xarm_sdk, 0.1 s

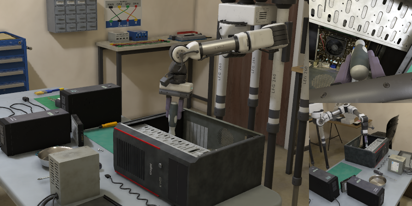R 732 136 229, 8 -1 -100, 48 -88 4, 31. Base. Camera 1837 1256 731, -64 -71 -28, -75 67 1
arm.set_servo_cartesian([732.1, 136.2, 228.6, 177.5, -3.9, 28.6])
arm.set_gripper_position(239)
base.move(0.0, 0.0, 0.0)

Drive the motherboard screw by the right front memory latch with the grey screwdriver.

arm.set_servo_cartesian([732.1, 139.5, 225.6, 179.6, -4.7, -4.1])
arm.set_gripper_position(167)
base.move(0.0, -0.1, 0.0)
